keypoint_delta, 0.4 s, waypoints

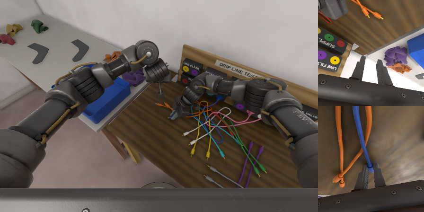R 83 701 428, -41 91 -8, 17 -1 -99, 14. L 1 505 526, 4 81 59, -100 0 7, 28. Base. Head 0 54. Camera 723, 0 81 58, 100 0 0

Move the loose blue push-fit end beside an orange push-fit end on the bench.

R500502500503500487498500514 L500500500
